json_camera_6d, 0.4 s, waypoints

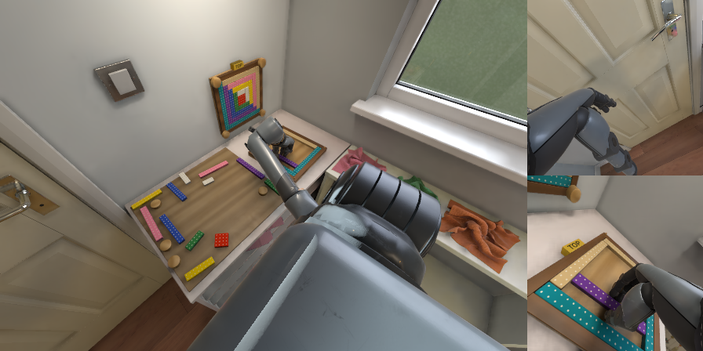R 73 -88 858, -2 67 74, 64 -56 53, 25, tips 16 26 124, 25 68 124, 6 68 125, -13 42 61. L -644 374 215, 0 63 78, 77 50 -40, 96, tips 17 13 122, 29 -106 123, 6 -107 125, -18 -107 121. Base. Head -50 51. Camera 640, 0 -63 -78
{"right": {"position": [0.073, -0.088, 0.858], "rotation": [-0.772, -0.481, 0.416, 0.635, -0.563, 0.529], "gripper": 0.025, "thumb": [0.016, 0.026, 0.124], "index": [0.025, 0.068, 0.124], "middle": [0.006, 0.068, 0.125], "ring": [-0.013, 0.042, 0.061]}, "left": {"position": [-0.644, 0.374, 0.215], "rotation": [0.639, -0.597, 0.485, 0.769, 0.496, -0.404], "gripper": 0.096, "thumb": [0.017, 0.013, 0.122], "index": [0.029, -0.106, 0.123], "middle": [0.006, -0.107, 0.125], "ring": [-0.018, -0.107, 0.121]}, "base": [0.000, 0.000, 0.000], "head": [-0.878, 0.888]}

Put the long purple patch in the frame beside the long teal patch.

{"right": {"position": [0.068, -0.090, 0.849], "rotation": [-0.764, -0.494, 0.415, 0.630, -0.432, 0.645], "gripper": 0.025, "thumb": [0.016, 0.026, 0.124], "index": [0.025, 0.067, 0.124], "middle": [0.006, 0.068, 0.125], "ring": [-0.013, 0.041, 0.066]}, "left": {"position": [-0.644, 0.374, 0.216], "rotation": [0.639, -0.597, 0.485, 0.769, 0.496, -0.404], "gripper": 0.096, "thumb": [0.017, 0.013, 0.122], "index": [0.029, -0.106, 0.124], "middle": [0.006, -0.107, 0.125], "ring": [-0.018, -0.107, 0.121]}, "base": [0.000, 0.000, 0.000], "head": [-0.876, 0.888]}
